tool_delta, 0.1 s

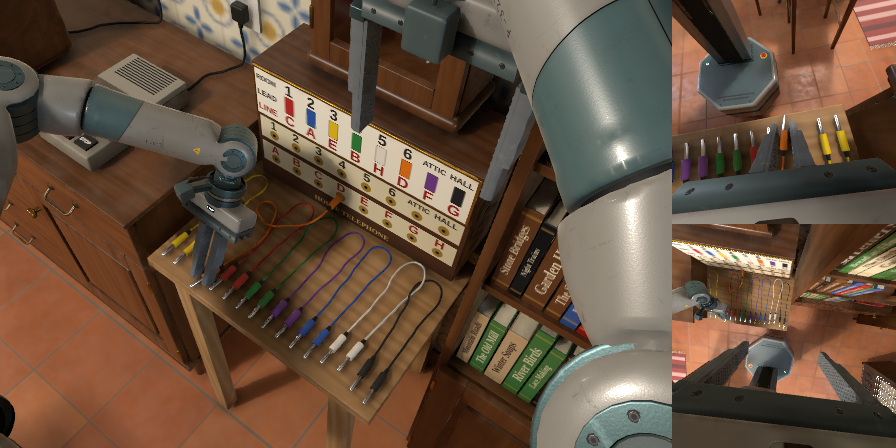R 92 367 374, 0 100 0, 80 0 -60, 128. L -220 899 573, -29 89 -35, -78 0 63, 20. Base. Camera 917, 2 79 61, 100 -3 0

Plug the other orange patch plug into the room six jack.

R500500500 L499502500502500496499
